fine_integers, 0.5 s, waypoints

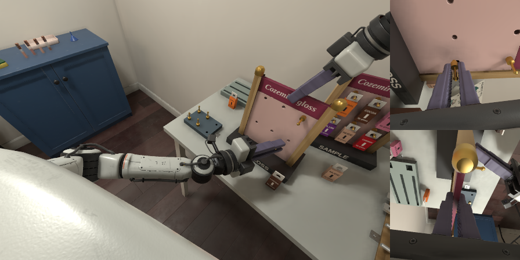R 592 -26 271, 13 40 -91, -95 30 0, 9. L 540 -45 120, 75 -66 -7, 10 0 100, 13. Base. Head 28 49. Camera 139 36 558, 58 31 -75, 47 -88 0
59194,-2640,27062,-16336,22334,3634,891,54032,-4470,11974,15043,7430,5952,1258,0,0,0,4879,8543

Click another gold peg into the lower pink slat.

59194,-2641,27060,-16327,22343,3606,34,53618,-5822,12174,14700,6529,6457,0,-7,-7,4,4877,8543
